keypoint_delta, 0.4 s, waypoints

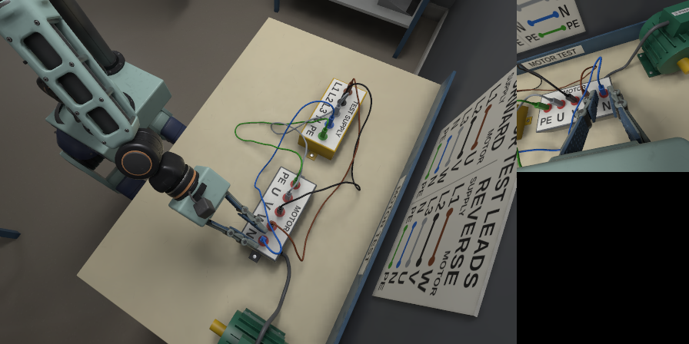R -40 608 86, 62 69 -37, -51 0 -86, 24. Base. Camera 700, -5 94 35, 100 5 0

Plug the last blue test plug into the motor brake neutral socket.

R463451522 B500500500
